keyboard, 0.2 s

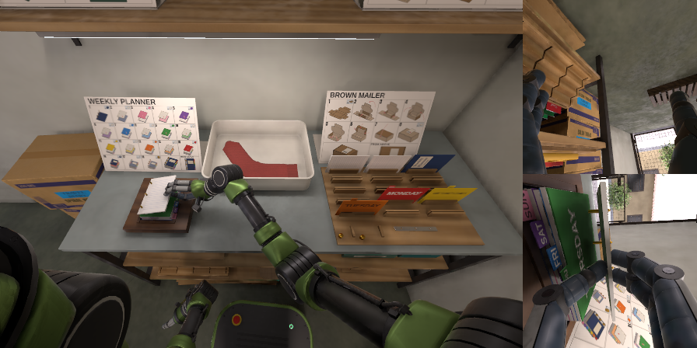R -319 628 397, -99 12 0, -12 -99 -2, 0, tips 0 -10 145, 12 7 146, -12 7 147. L -349 1062 88, -48 87 14, -52 -16 -84, 126, tips 0 75 145, 12 -74 147, -12 -74 147. Base. Head 6 53. Camera 1522, 0 80 61, 100 0 0

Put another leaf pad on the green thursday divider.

R> d18 r6 k1 z3 thumb 0 -4 0 index 0 5 0 middle 0 4 0
